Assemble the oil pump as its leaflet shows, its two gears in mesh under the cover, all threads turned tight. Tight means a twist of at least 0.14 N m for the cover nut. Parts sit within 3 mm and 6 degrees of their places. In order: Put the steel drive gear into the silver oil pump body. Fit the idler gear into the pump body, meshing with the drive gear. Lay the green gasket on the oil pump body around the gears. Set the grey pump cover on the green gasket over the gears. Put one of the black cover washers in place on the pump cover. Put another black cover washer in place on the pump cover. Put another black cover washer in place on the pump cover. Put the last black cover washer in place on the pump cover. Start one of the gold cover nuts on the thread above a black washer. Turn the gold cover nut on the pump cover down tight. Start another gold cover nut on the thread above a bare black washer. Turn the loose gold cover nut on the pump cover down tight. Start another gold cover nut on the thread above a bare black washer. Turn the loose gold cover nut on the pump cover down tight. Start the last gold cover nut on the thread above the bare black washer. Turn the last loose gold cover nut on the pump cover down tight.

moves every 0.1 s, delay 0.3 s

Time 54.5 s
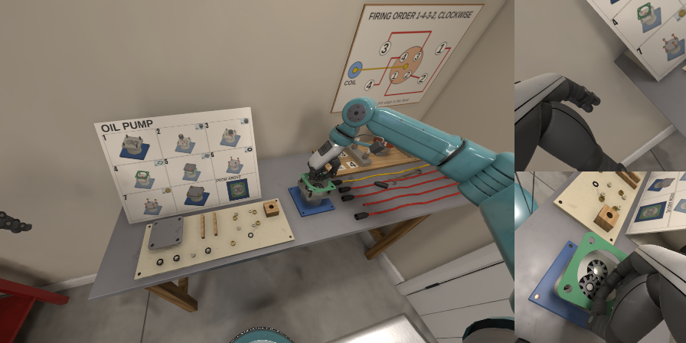C544 R555602345535594502407535496000t517540605i519552608m507545563e609556297 L383583278500600500525500403096t515512623i521394624m504394625e376520184 E486544

R500500500
hold
hold
R500501500499500499500
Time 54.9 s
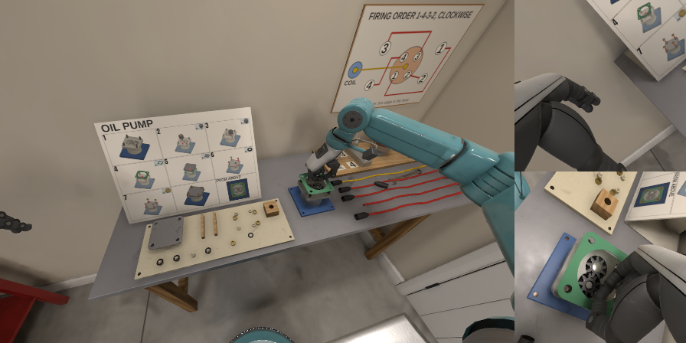C544 R555603345542591506409541505000t517540605i519552608m507545563e610556297 L383583278500600500525500403096t515512623i521394624m504394625e376520184 E486544

R500503499499499498500
hold
hold
hold
R500502500
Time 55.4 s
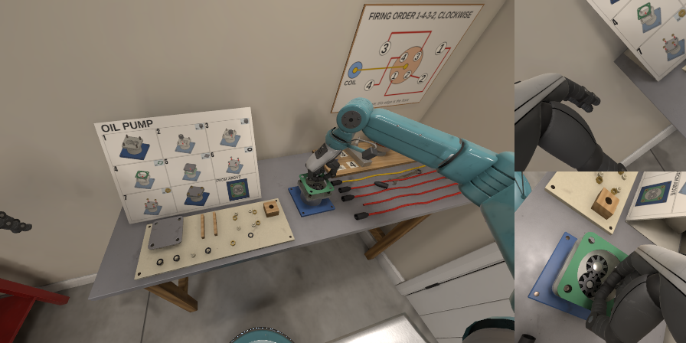C544 R555603345543590505410543503000t517540605i519552608m507545563e609556298 L383583278500600500525500403096t515512623i521394624m504394625e376520184 E486544

R500504500
R500505500
R500505500
R500506500
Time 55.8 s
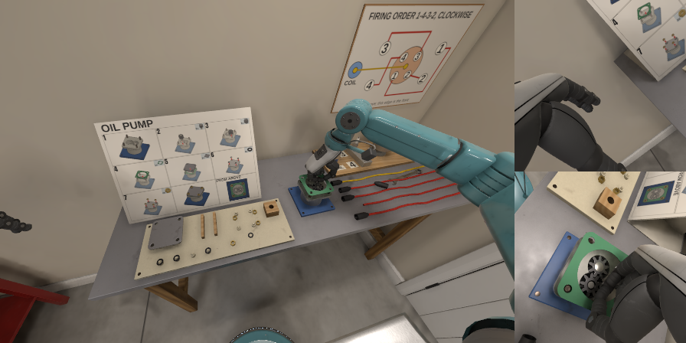C544 R555604345543590505410543503000t517540605i519552608m507545563e609556298 L383583278500600500525500403096t515512623i521394624m504394625e376520184 E486544

R500505500
R500503500
hold
hold
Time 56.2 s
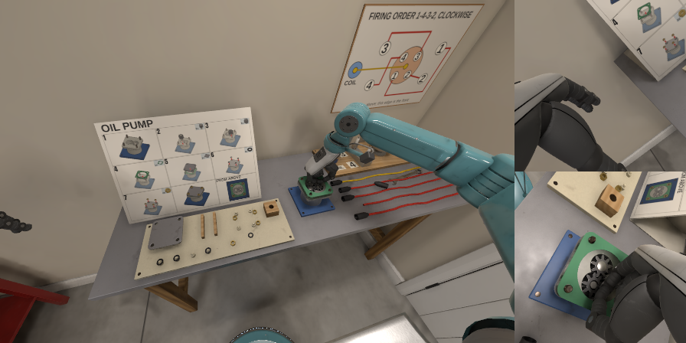C544 R555606345543590505410543503000t517540605i519552608m507545563e609557297 L383583278500600500525500403096t515512623i521394624m504394625e376520184 E486544

R500501500i501497498m500499500
Rt500498500i500502499m500500502
Rt500493502i499508500m500499506
Rt500492503i498510500m500500508
Rt500492503i498511501m500499508
Rt500496500i498510502
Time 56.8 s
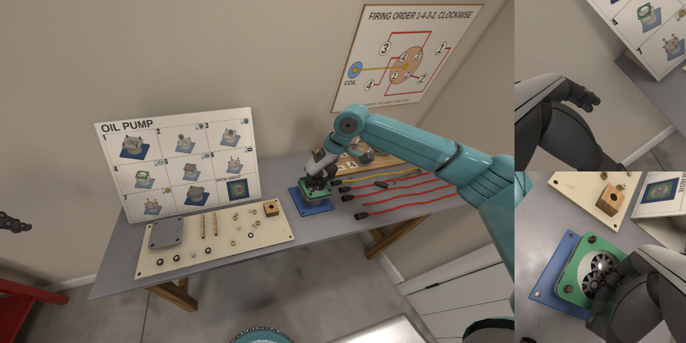C544 R555606345543590505410543503000t518540605i519552608m507545564e609557297 L383583278500600500525500403096t515512623i521394624m504394625e376520184 E486544

Rt500499499i498510503m500499503
Rt500501499i498509503
Ri498509503
hold
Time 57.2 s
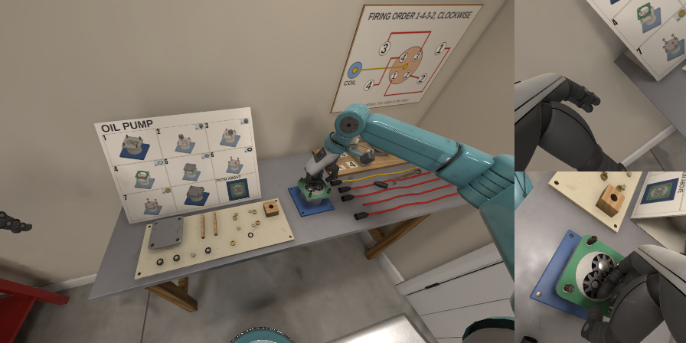C544 R555606345543590505409542503005t517531607i519558605m507544573e609557297 L383583278500600500525500403096t515512623i521394624m504394625e376520185 E486544

Ri498508503
R500498500499500506500
R502487500497500518500i498507503
R505478500496500527500i499503502
R506474501496500529500i500496499
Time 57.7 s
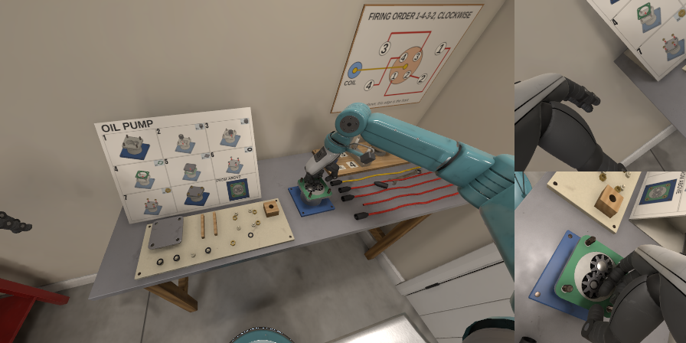C544 R555606345542591506409542503005t517532606i518562607m507543574e609557297 L383583278500600500525500403096t515512623i521394624m504394625e376520185 E486544

R504480501498500523500i501494498
R502490501499500512500i501494498
hold
hold
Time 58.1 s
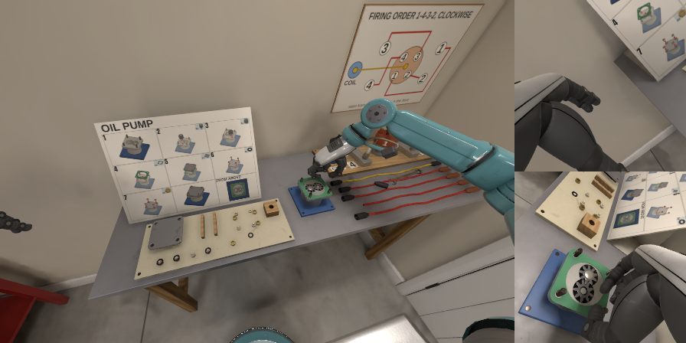C544 R555598344511599501401511502009t517532606i517568610m507543574e616555291 L383583278500600500525500403096t515512623i521394624m504394625e376520184 E486544

hold
Rt500499501i500501502m499500501
Rt501494508i499510511m499501509
Rt501477517i498525517m498514534
Rt500467516i501536513m498544547
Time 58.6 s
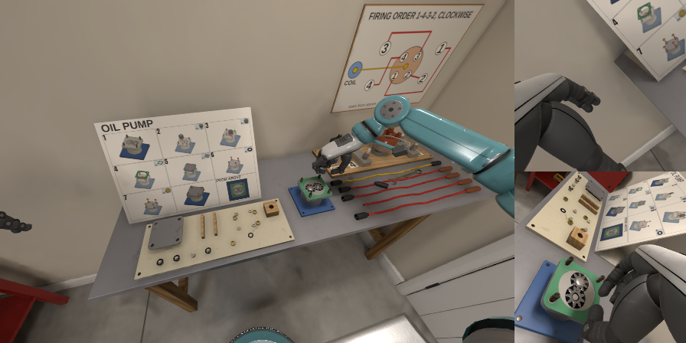C544 R555596345500600500400500502006t517532606i518562608m507543574e618555289 L383583278500600500525500403096t515512623i521394624m504394625e376520184 E486544

Rt498467508i503528505m498558538
Rt498478501i504516499m500549516
Rt498489498i503507498m500522501
Rt499495499m500509499
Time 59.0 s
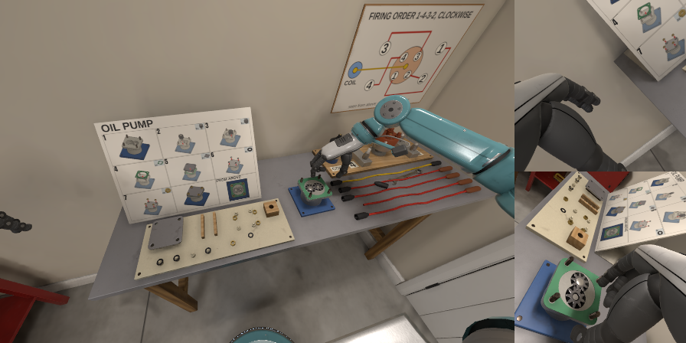C544 R555596345500600500400500502062t518505624i517595626m504569618e618555289 L383583278500600500525500403096t515512623i521394624m504394625e376520184 E486544

Ri501502500
Rt499501500i501498501m500500501
R500498500m500498500
R495497499i500498501
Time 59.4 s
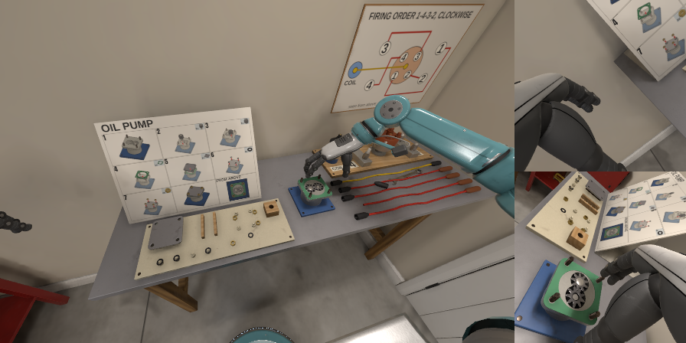C544 R555596345500600500400500502096t516488623i521606624m504606625e618555289 L383583278500600500525500403096t515512623i521394624m504394625e376520184 E486544

R482498494500499500500
R466500489500498500500e492502509
R451500484500497500500
R441500482500497500500
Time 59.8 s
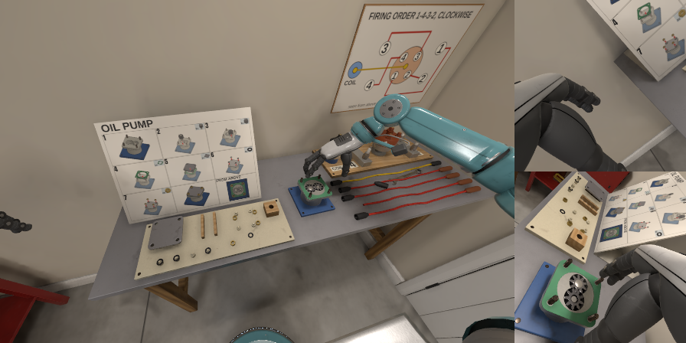C544 R554595344500600500400500502096t515490623i521604625m504604625e618555289 L383583278500600500525500403096t515512623i521394624m504394625e376520184 E486544

R436501480500497500500
R436502479500497500500
R436504479500496501500
R436505479500496501500e460510523
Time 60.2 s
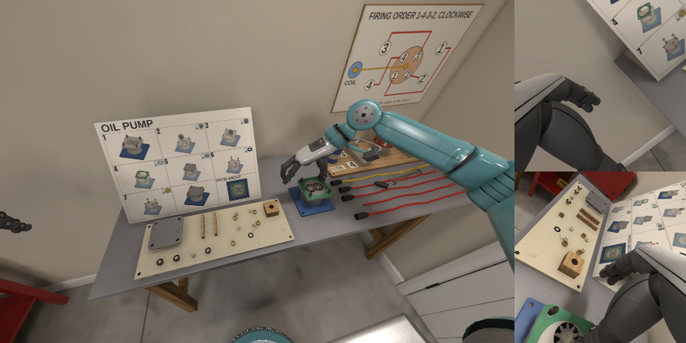C544 R533595337501600500400501498096t515490623i521604625m504604625e612558295 L383583278500600500525500403096t515512623i521394624m504394625e376520184 E486544

R436506479500496501500e456508522
R437507480500496500500
R437508480500497500500
R437507480500497501500
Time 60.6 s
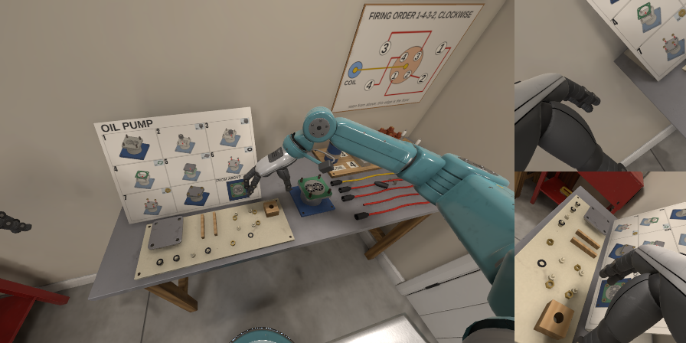C544 R506597328501600500400501492096t515490623i521604625m504604625e596563305 L383583278500600500525500403096t515512623i521394624m504394625e376520184 E486544

R437508479500496501500
R437508479501496501500
R437507480501497501500
R437507480500497500500e441498496
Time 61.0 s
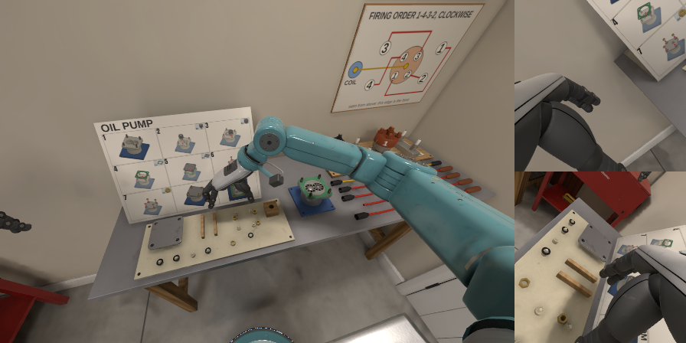C544 R476601319501600499401501486096t515490623i521604625m504604625e568567313 L383583278500600500525500403096t515512623i521394624m504394625e376520184 E486544

R438508480500496500500e440495492
R443509482501496501500e446495488
R458513487501496501500e461496489
R475514493500496501500e477496493
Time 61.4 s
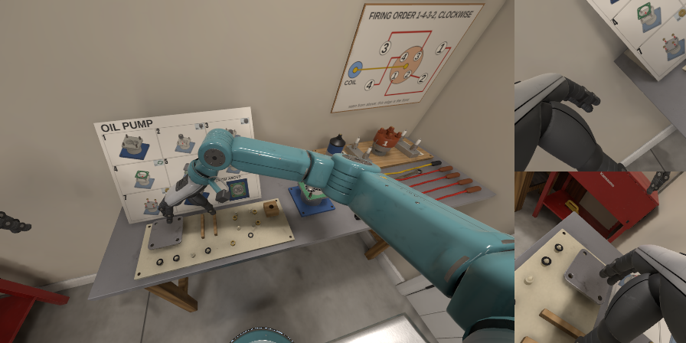C544 R453603311501600499402501482096t515490623i521604625m504604625e549567312 L383583278500600500525500403096t515512623i521394624m504394625e376520184 E486544

R490510498500498501500e491498497
hold
hold
hold
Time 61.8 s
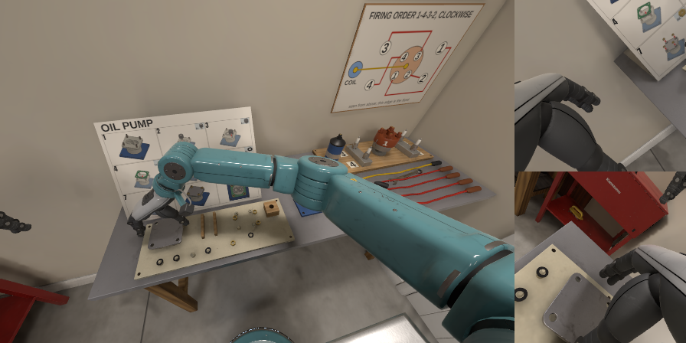C544 R438608306501600500403501476096t515490623i521604625m504604625e531565308 L383583278500600500525500403096t515512623i521394624m504394625e376520184 E486544

R500507500e501498501
R499513500e500497501
R499515500e500498501
R500512500
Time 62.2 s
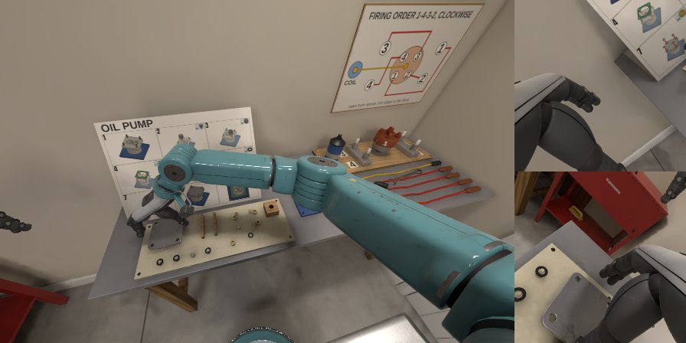C544 R437609306500600500403500476096t515490623i521604625m504604625e531565308 L383583278500600500525500403096t515512623i521394624m504394625e376520184 E486544

R500507500
hold
R500500500500499500500
Rt500507501i500498500m500497500
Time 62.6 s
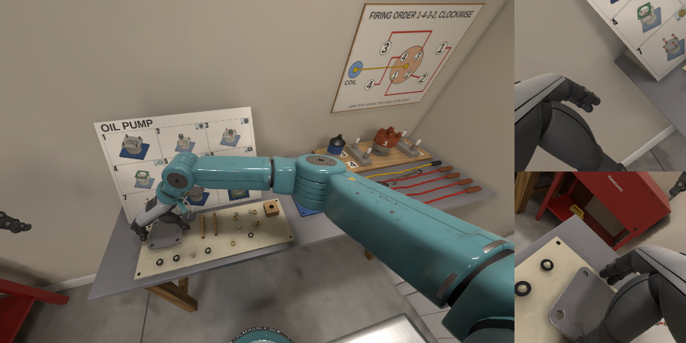C544 R437614306500600500403500476096t515490623i521604625m504604625e531564308 L383583278500600500525500403096t515512623i521394624m504394625e376520184 E486544

Rt500509501i500496500m500495500
Ri500494500m500495500
Rt500505500i500495500m500495500
Rt500499500i500494500m500495500
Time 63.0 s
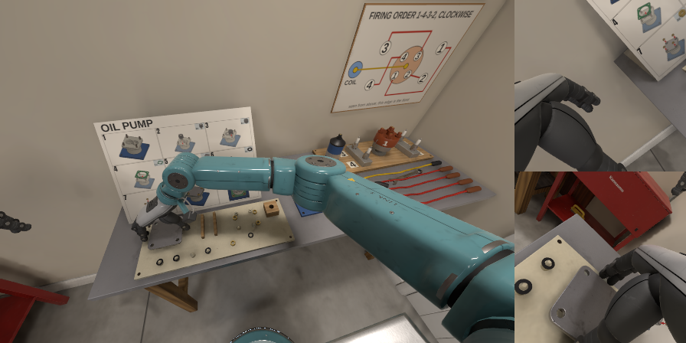C544 R437615306500600500403500476093t515494624i521602625m504602625e531564308 L383583278500600500525500403096t515512623i521394624m504394625e376520184 E486544

Rt500499500i500499500m500495500
Rt500508501i500497501m500499500
Rt501521501i500492501m500497500
Rt501530499i500484501m500494500
Rt501530499i499481501m500491500
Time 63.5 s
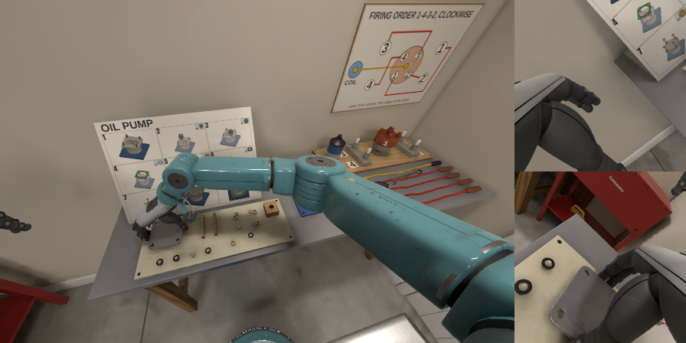C544 R437615306500600500403500476084t515496624i521595625m504595625e531564308 L383583278500600500525500403096t515512623i521394624m504394625e376520184 E486544

Ri499480501m500490500
R500500500
hold
hold
R500488500e501487504
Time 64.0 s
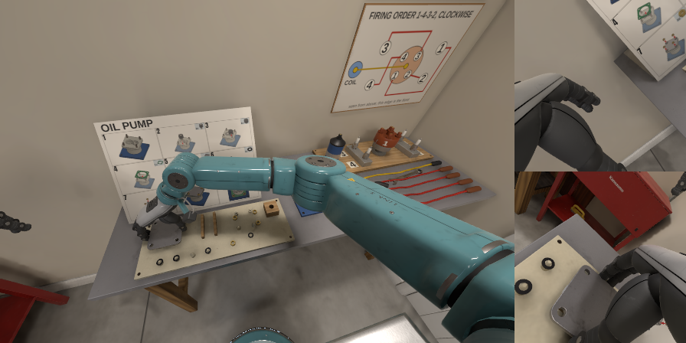C544 R437615306500600500403500476080t515501625i521596625m504596625e531564308 L383583278500600500525500403096t515512623i521394624m504394625e376520184 E486544

R502477501e504481507
R513478504e515485510
R529487508
R544490514
R553489517
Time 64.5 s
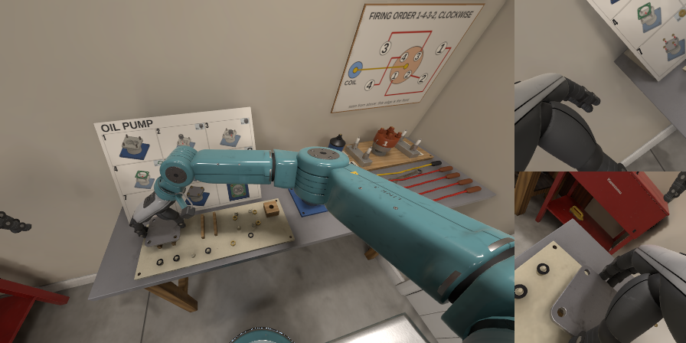C544 R438609306500600500403500476080t515501625i521596625m504596625e531560309 L383583278500600500525500403096t515512623i521394624m504394625e376520184 E486544

R558489518
R560489518e558495505
R560489518e557493501
R560489518e555493496
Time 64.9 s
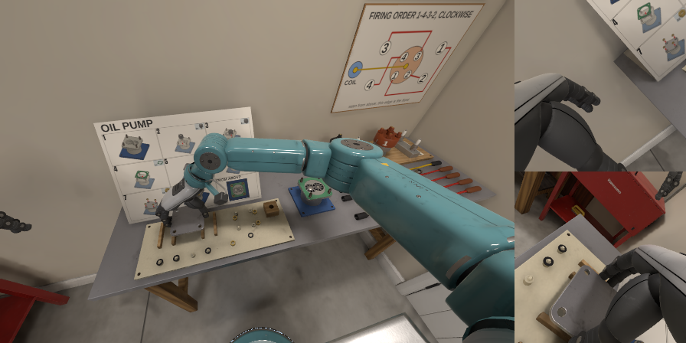C544 R460605313500600500403500476080t515501625i521596625m504596625e554559315 L383583278500600500525500403096t515512623i521394624m504394625e376520184 E486544

R560489518e553494492
R559489518e551493489
R559489518e548493486
R559488518e545492483
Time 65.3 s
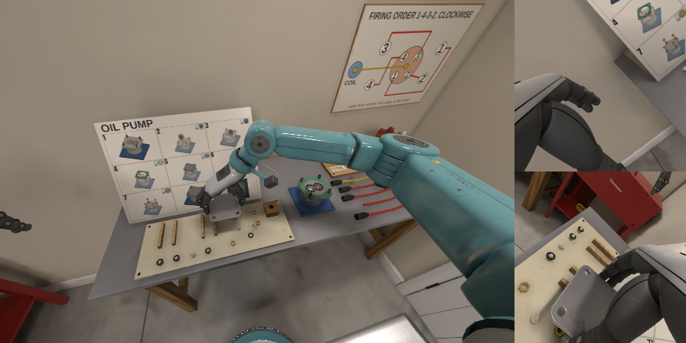C544 R485600321500600500403500476080t515501625i521596625m504596625e577557314 L383583278500600500525500403096t515512623i521394624m504394625e376520184 E486544

R560489518e542492481
R560490518e538492480
R559492519e535493479
R559494518e530494479
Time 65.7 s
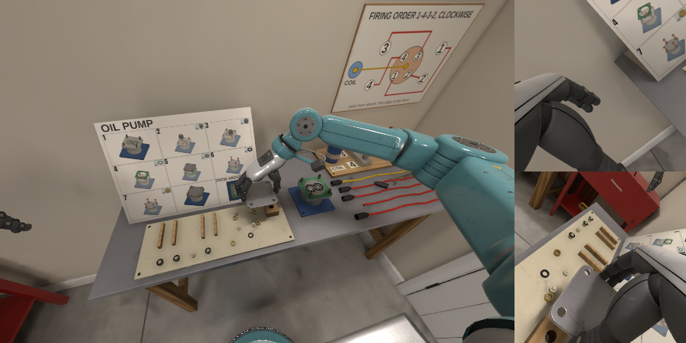C544 R506597327500600500403500476080t515501625i521596625m504596625e592554309 L383583278500600500525500403096t515512623i521394624m504394625e376520184 E486544

R559497518e527494479
R556500517e522494481
R542507513
R526512508
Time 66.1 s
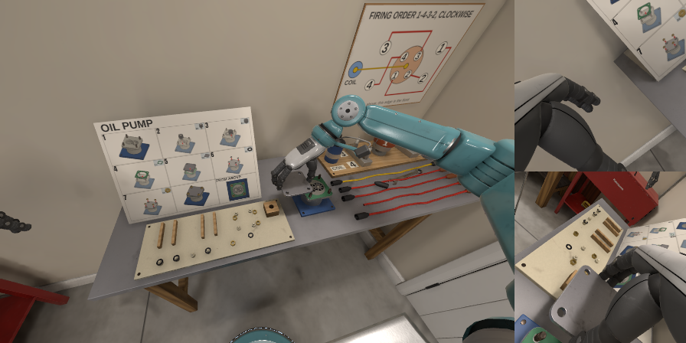C544 R534594336500600500403500476080t515501625i521596625m504596625e610551298 L383583278500600500525500403096t515512623i521394624m504394625e376520184 E486544

R512510504
hold
R500499500
hold
